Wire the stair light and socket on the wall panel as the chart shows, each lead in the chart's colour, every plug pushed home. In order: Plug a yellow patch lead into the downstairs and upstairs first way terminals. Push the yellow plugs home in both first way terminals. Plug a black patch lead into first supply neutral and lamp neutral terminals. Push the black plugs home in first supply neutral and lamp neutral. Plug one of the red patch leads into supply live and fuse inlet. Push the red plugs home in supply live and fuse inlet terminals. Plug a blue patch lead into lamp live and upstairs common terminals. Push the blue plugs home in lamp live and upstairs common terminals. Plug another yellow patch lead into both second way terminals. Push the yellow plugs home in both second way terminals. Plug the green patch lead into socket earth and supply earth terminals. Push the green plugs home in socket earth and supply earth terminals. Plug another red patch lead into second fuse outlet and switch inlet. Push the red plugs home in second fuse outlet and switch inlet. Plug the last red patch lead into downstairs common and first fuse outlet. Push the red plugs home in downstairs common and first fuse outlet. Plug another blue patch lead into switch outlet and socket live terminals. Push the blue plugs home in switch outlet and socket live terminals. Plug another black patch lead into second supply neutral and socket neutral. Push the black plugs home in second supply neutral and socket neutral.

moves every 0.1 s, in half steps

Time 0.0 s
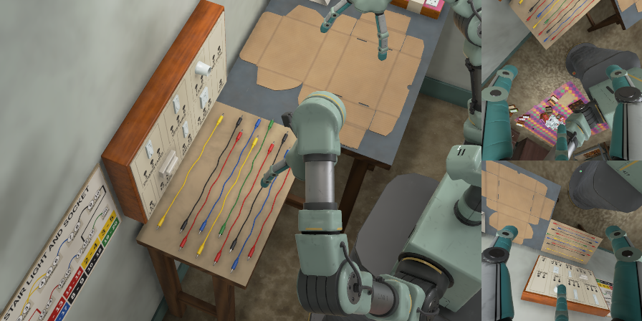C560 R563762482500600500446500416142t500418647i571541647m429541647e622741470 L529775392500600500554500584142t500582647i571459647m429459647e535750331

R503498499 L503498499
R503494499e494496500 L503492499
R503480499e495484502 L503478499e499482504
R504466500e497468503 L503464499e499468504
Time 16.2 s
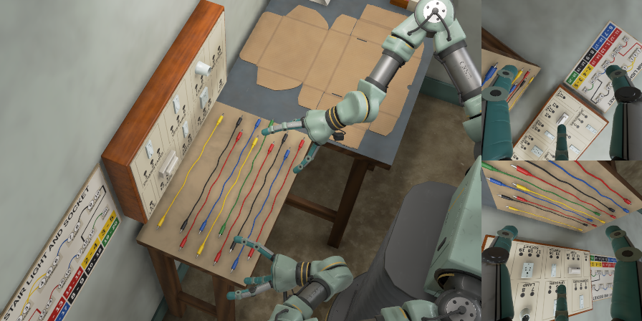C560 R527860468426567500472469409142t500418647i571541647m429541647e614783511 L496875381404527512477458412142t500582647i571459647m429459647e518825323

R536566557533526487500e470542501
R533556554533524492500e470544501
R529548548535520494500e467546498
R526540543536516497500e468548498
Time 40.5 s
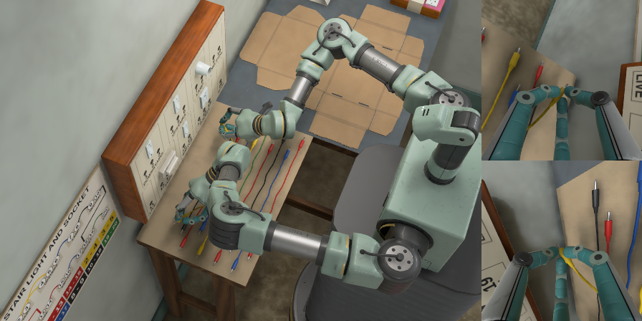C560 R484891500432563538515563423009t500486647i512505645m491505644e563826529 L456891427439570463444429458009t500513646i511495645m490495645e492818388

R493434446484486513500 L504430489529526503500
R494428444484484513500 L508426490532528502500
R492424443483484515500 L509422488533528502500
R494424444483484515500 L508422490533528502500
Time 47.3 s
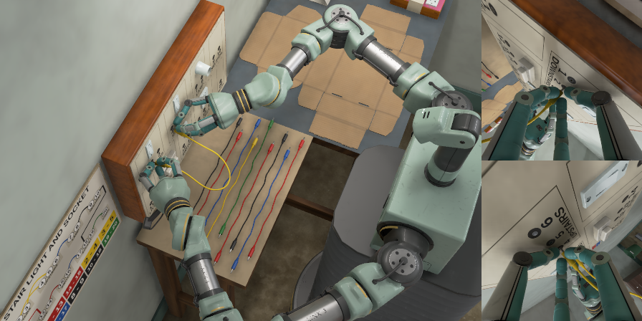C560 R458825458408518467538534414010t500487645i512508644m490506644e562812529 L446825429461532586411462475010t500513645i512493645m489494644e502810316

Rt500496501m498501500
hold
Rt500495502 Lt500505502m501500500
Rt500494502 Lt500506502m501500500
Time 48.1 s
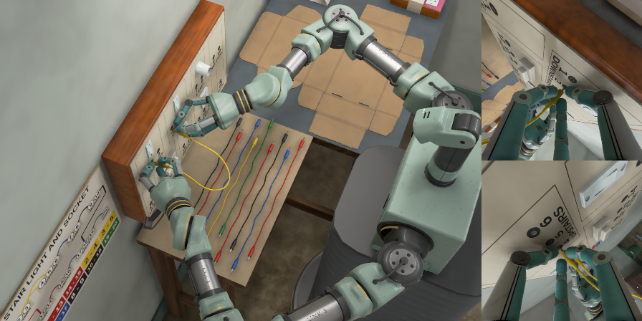C560 R459825458407519467537534414013t500485645i513509644m488506644e562813529 L447825429461532586411461474014t500515646i513492645m489493645e502810316

R507500494498516499500t500493503 L514502503500484504500t500507503e498520499
R511502489498524499500 L518504503503478508500t500507503
R512502485497528497500 L521506502505474509500
R514502486497528497500 L519504501505474509500t500503501
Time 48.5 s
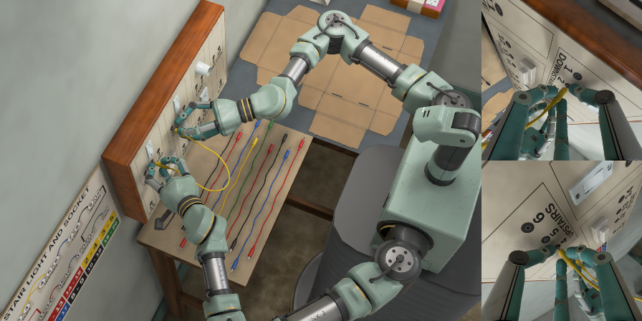C560 R460826456404520481525533409018t500479648i513509644m488506644e558815526 L449827430448529580417458462018t500522649i513492645m488493645e502815316

R513500488498522499500t500501500 L516500502504478506500t500498499
R512498492500514500500t500504499m501500500 L513496501503486503500t500495498
R508498497500508500500 L510496502
Rt500503499 L506496502501498503500
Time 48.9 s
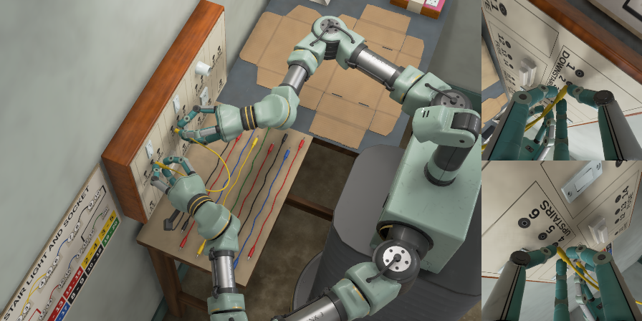C560 R461827455403520489517532407016t500482647i513509645m488506644e555816522 L450827429441527576422458455016t500518647i513492645m488493645e501819316

hold
R504498500
Ri499500500m502501500 L504496501500500500500
hold
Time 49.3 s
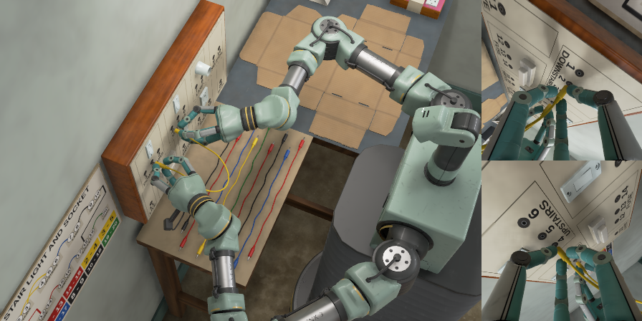C560 R461827455403520489517532407015t500483647i514509645m488506645e555816522 L450827430441526576422457454015t500518647i513492645m489493645e501819317

hold
hold
hold
Lt500496500i489507496m512508494
Li488508494
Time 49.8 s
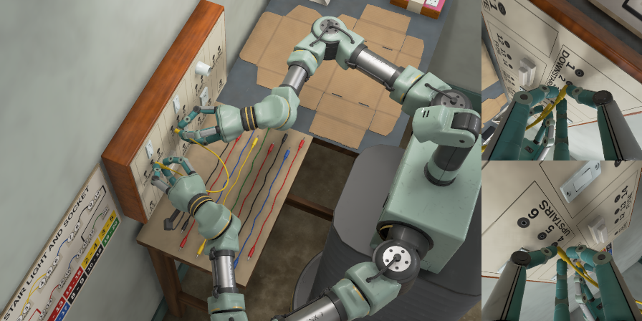C560 R461827455403520489517532407015t500483647i514509645m489507645e555816522 L450827430441526576422457454010t500516647i511494645m491496643e501819317

Ri498499499 Li487508492m512508493
Rm502500499 Lt500495499i485507491m514507490
Lt500491497m515506490
Lt500488496
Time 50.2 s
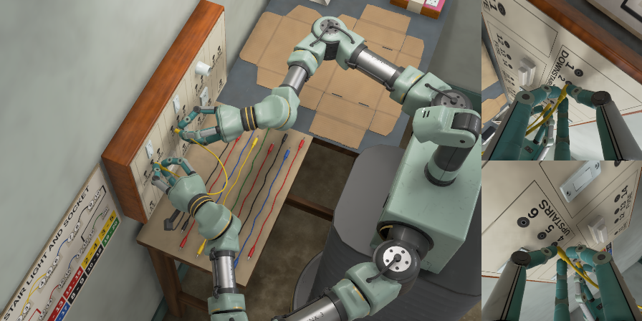C560 R461827455403520489517532407015t500483647i513508645m489507644e555816522 L450826429441526576422457454008t500516648i511496644m492498643e501819317

Lt500486493m514505491
Ri497500499m501500499 Lt500484491
hold
hold
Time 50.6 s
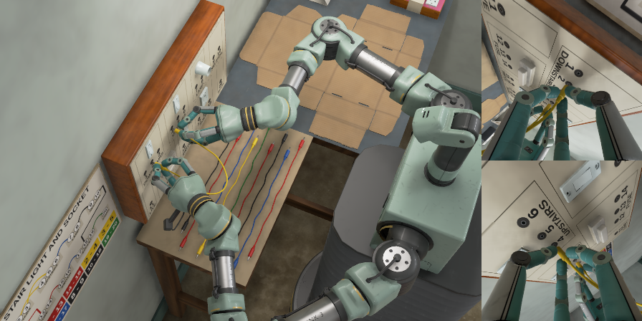C560 R461827455403520489517532407014t500483647i513509645m488507644e555816522 L450827429441526576422457454007t500514647i511494645m493496643e501819317

L506498502
Rm502499500
hold
Rt500503500i494495500m509495498
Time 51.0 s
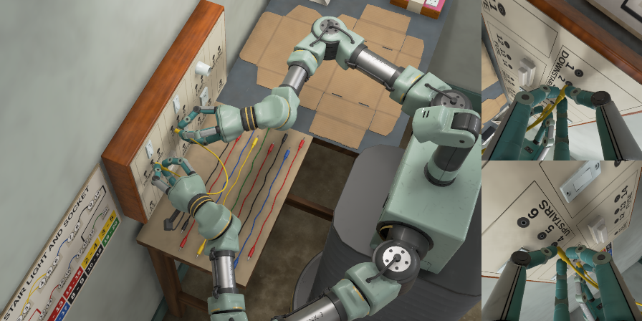C560 R461827455403520489517532407014t500484647i513509645m489506645e555816522 L450827429441526576422457454007t500514646i511494645m493496643e501819317

Ri489492495m513493493
hold
Ri488496494m510497494
Rm509500495
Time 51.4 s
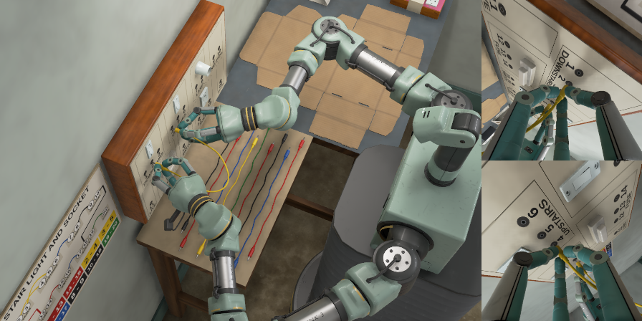C560 R461827455403520489517532407009t500486647i513505645m491502643e555816522 L450827429441526576422457454007t500514646i511494645m493496643e501819317

Rt500502499
hold
hold
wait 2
R501496503 L501498503
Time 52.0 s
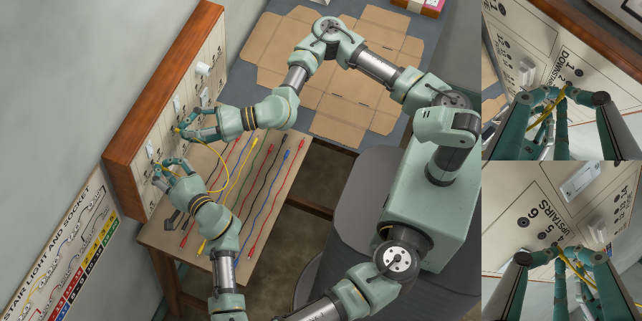C560 R461827455403520489517532407009t500487646i512505645m490503643e555816522 L450827429441526576422457454007t500514646i511494645m493496643e501819317

R499496504 L499498504
R496496505 L496496505
R494498504 L495496507
R494498504 L495496507
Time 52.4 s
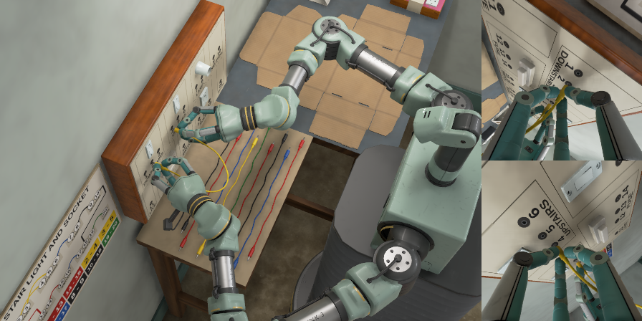C560 R461826455403520489517532407009t500487646i512506645m490503643e555816522 L450826430441526576422457454007t500514646i511494645m493496643e501819317

L495498507
L496498505
hold
hold
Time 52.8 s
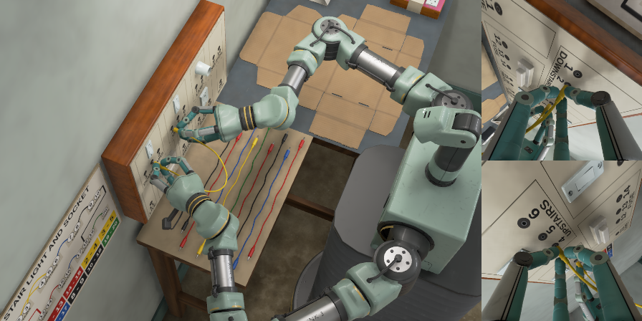C560 R460826455403520489517532407009t500487646i512506645m490503643e555816521 L449826430441526576422457454007t500513646i511494645m493496643e501819317

Rt500500501i492497496m507499496 Lt500500501i489506494m510506494
Rt500500501i497499499m503500499 Lt500500501i496502498m504502498
R501498503t500499500i501500500m499500500 L502498501t500500499i501500500m500499500
R504498501t500498499i502501500m498501500 L502498501t500501499i502499500m499498500
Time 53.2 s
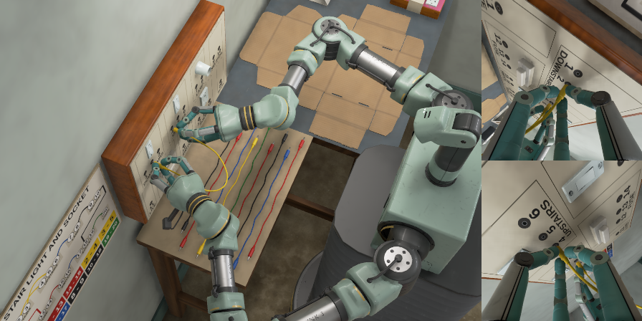C560 R460826455403520489517532407010t500486647i513507646m489503643e555816521 L449826430441526576422457454010t500515647i512493645m492495643e501819317

R504498500 L504498500i501499500m499499500
R508498497t500498500 L507498498
hold
Ri499500500
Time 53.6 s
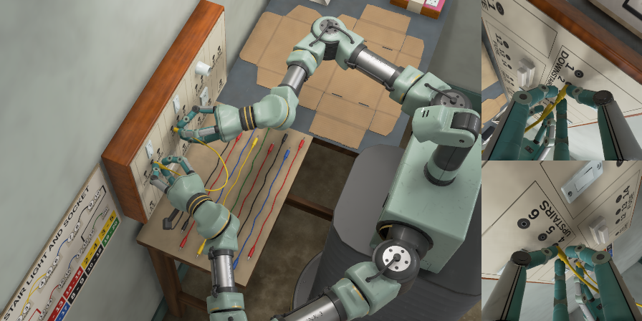C560 R461827455403520489517532407014t500484646i514507645m488504643e555816521 L449827430441526576422457454013t500517647i513492645m490494644e501819317

R506496500 Lt500499499m500500499
Rt500498500i500501500m500502501 Li499500500
Ri501501501m499503502 L504496501
Rm499502502
Ri501501501m498502502
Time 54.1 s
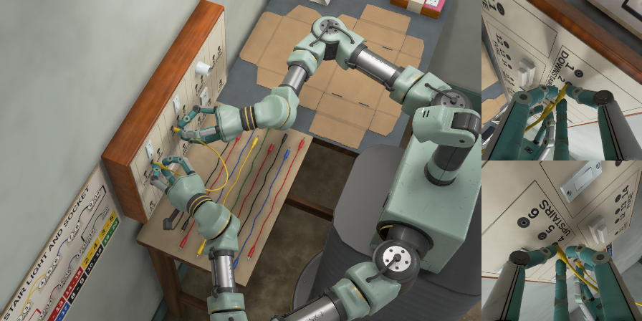C560 R461827455403520489517532407017t500482646i514508646m487506645e555816521 L450827430441526576422457454012t500516646i513492646m490494643e501819317

Ri501501500m498502501
Ri501501500m498502501
Rt500501500i499500500m500501501 Lt500500501i501500501m495497504
Rt500504501i497498501m503499501 Lt500497501i498502501m498499504
Rt500504500
